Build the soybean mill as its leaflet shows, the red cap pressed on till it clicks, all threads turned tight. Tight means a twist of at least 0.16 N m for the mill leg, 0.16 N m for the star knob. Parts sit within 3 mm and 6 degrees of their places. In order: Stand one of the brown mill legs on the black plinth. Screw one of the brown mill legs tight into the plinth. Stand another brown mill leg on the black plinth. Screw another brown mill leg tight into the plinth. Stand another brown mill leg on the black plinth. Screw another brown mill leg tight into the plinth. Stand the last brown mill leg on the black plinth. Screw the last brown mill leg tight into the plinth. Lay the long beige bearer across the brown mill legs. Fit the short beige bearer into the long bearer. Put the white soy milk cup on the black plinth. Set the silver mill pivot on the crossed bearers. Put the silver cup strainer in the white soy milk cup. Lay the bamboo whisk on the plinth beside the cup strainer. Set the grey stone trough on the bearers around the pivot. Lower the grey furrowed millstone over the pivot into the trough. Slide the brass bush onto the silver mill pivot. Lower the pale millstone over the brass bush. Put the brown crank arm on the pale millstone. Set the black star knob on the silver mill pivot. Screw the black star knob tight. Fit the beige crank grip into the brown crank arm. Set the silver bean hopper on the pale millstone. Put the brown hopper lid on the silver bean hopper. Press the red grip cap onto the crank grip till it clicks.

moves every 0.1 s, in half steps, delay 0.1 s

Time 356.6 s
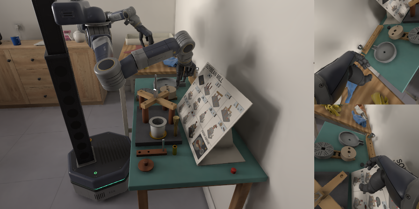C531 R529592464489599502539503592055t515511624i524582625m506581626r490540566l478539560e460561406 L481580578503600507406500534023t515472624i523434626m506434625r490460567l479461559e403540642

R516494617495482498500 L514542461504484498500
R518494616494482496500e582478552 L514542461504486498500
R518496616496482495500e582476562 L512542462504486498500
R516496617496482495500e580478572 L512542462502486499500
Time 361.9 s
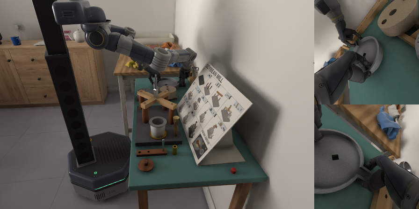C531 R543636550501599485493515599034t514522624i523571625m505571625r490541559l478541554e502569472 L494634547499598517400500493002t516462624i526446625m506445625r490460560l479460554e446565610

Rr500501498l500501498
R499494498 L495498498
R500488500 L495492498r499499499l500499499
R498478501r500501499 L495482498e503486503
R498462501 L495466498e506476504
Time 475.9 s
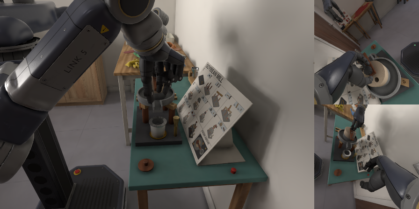C531 R499551347500600500549500587038t515520625i524573626m506573625r490540566l479539559e436549301 L498575448499600501492499600036t515479624i524427625m506428625r490459562l478460556e447526531

L497498499497414499500r500500502e479508516
L497498499498418501500r500500502e494512507
L498498501500418500500r500500502l501500501e510504493
L498498501500416500500r500500502e527506482
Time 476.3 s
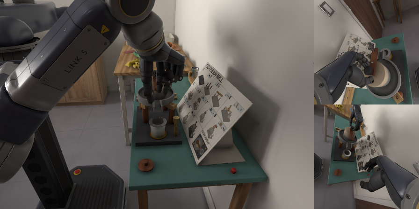C531 R500551347500600500549500587038t515520625i524573626m506573625r490540566l479539559e436549301 L498575448499600500432500574036t515479624i524428625m507428625r490460564l478460558e442529536

L497498499500412500500l500501501e540488467
L497498499502406499500l500501501
L500500500502400499500
L500500500502396499500
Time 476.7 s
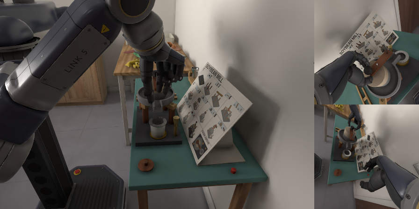C531 R500551347500600500549500587038t515520625i524573626m506573625r490540566l479539559e436549301 L497575448499600500403499525036t515479624i524428625m507428625r490460566l479460559e450526529

L498498501501394502500e563466400
L498498501503398501500
L498498501502434499500
L496500502503476501500
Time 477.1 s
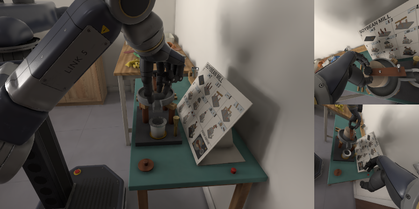C531 R500551347500600500549500587038t515520625i524573626m506573625r490540566l479539559e436549301 L498575448500600499419500442036t515479624i524428625m507428625r490460566l479461560e463519509

hold
hold
L498498501500500500500
L498498501
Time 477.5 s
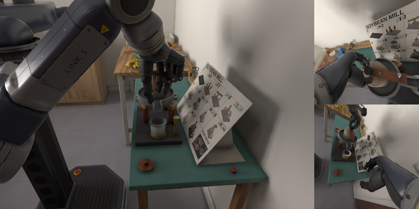C531 R500551347500600500549500587038t515520625i524573626m506573625r490540566l479539559e436549301 L498575448500600500425500434036t515479624i524428625m507428625r490460566l479461560e464519506

L498500501500502500500t500493500i500507500m500508500
L497500503500504500500t500497500i500502500m500502500
L497500503500514500500t501485497i499507499m499507498r500500498l500500498
L496498502500534500500t503471490i498514496m499513494r500500497l501500497e483496531
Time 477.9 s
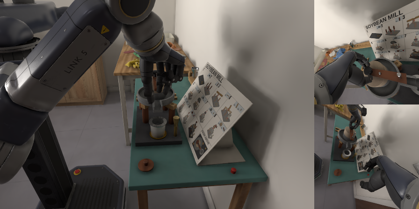C531 R500551347500600500549500587038t515520625i524573626m506573625r490540566l479539559e436549301 L498575448500600500424500435029t515475624i524432625m507432626r490460566l479461560e464519507

L497500503498558501500t504461483i497521493m499520491
L497500503498586501500t504464484r500500497l501499497e451516583
L497498503500602500500t503464484i498521493m500520492r500500497
L497498503499602498500l500500498e436542587
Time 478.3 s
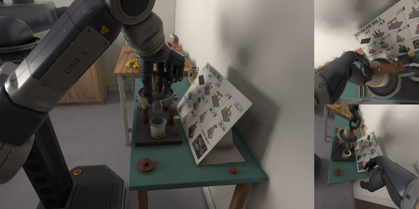C531 R500551347500600501549500587038t515520625i524573626m506573625r490540566l479539559e436549301 L498575448499600500404499473023t516471623i523433625m506433624r490460563l479461557e458520518

L499498503497598499500r500500497l500500498e437538571
L498498501498592501500t503463483i496519493l500500498
L498498501498588501500
L499500503497588499500r499499497l500499498
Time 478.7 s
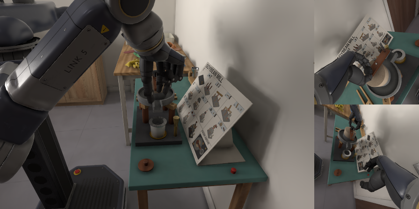C531 R500551347500600500549500587038t515520625i524573626m506573625r490540566l479539559e436549301 L498575448499600501411499545023t515472624i525434625m507433625r491460560l479460554e445529533

Re503502501 L499500503497588499500e503554503
L499500503500590500500e520540487
L500498500500596500500
L500500500500604500500r500498499l500499499e555530452
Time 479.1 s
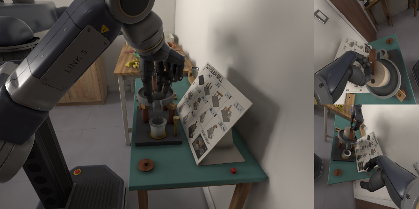C531 R500551347500600500549500587038t515520625i524573626m506573625r490540566l479539559e436549301 L498575448499600500458499591023t515472624i524434625m507433625r490459557l478459552e446541534

L498500501499610498500
L498500501499612498500e569502424
L498500501500612500500
L497500499502606499500e561464414
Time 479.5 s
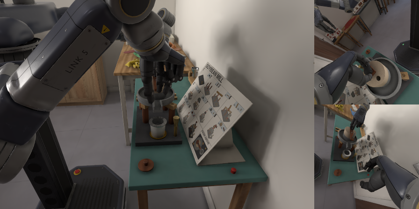C531 R500551347500600500549500587038t515520625i524573626m506573625r490540566l479539559e436549301 L498575448500600499537501593023t515472624i524434625m507433625r490457556l478458551e458546522

L497498499502570499500
L498498501502526499500e515478474
hold
hold
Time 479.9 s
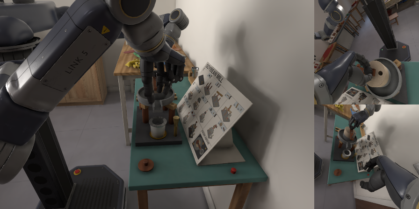C531 R500551347500600500549500587038t515520625i524573626m506573625r490540566l479539559e436549301 L498575448500600499578501562023t515472624i524434625m507433625r490457556l478458551e466541511

L496498502502498499500t503466486i498517494m498518493
L498498501502492499500t501484495i499508498m499508497
L498498501500474500500t500501500i500499500m501500500
L496500502500452500500t500502500i499498500m501498500
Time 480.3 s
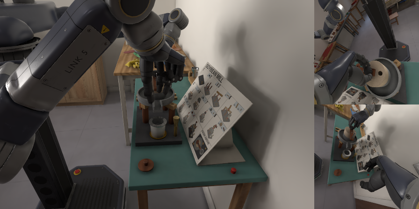C531 R500551347500600500549500587038t515520625i524573626m506573625r490540566l479539559e436549301 L498575448500600500577500564024t515472624i524434625m506433625r490457556l478458551e466540511

L496500502500424500500t500502500i499497500m501497500e458506564
L497500503500400500500t501503500i500496500m500496500
L497498503500390500500t501505500i500495500m500496500r500502502l500501501e432492578
L496498502499390498500m499498500r500501504l500501503
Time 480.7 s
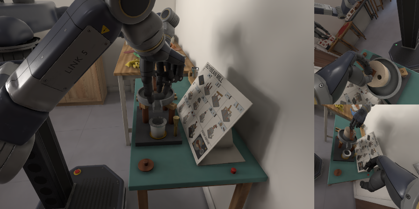C531 R500551347500600500549500587038t515520625i524573626m506573625r490540566l479539559e436549301 L498575448500600501532499595030t515475624i523430625m507430625r490457556l478458551e457542524

L496498502499396498500t500502500i500499500r500503505l500501503e439460551
L496498502499402498500r500501506l501502506
L496500502499410498500l501501503e466446517
L496500500497416499500r500500504l500500503e486468504
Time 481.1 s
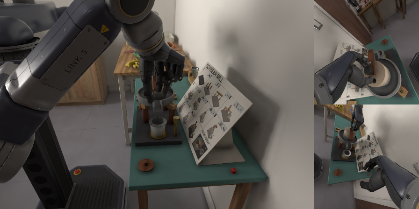C531 R500551347500600500549500587038t515520625i524573626m506573625r490540566l479539559e436549301 L498575448500600501455499589037t515479624i524427625m506428625r490460561l478460555e444533535

L497500499498416501500l500500502e509486492
L497498499500412500500r500500502e539518474
L499498498500408500500l501501502e558520457
L500498500500402500500
